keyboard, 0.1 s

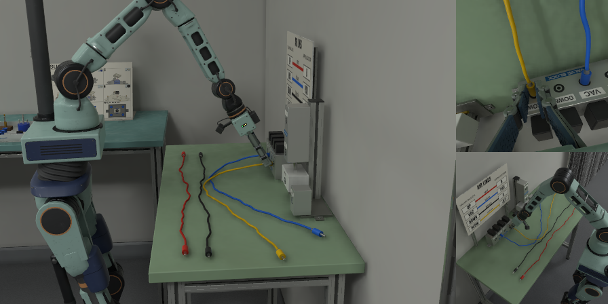R 119 549 1716, 49 87 3, -6 0 100, 14. Base. Camera 1469, 0 29 96, 100 1 0

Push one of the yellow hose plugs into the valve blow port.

> d3 w1 x7
